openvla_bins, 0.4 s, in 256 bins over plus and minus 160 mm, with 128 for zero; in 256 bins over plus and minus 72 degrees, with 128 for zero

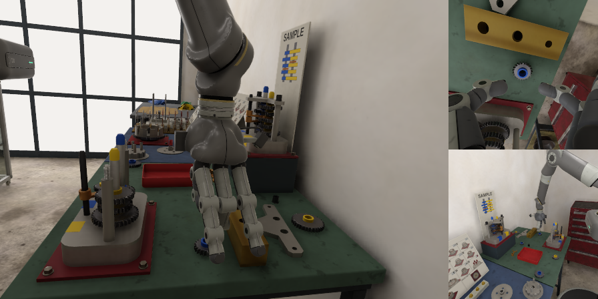R -27 118 470, -7 97 22, 37 23 -90, 50, tips 0 -38 160, 30 123 158, 0 35 162, -30 125 157. Base. Camera 300, 8 -97 -25

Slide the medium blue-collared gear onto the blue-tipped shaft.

128 141 131 129 129 128 84 128 128 128 128 128 128 128 128 128 128 128 128 128 128 128
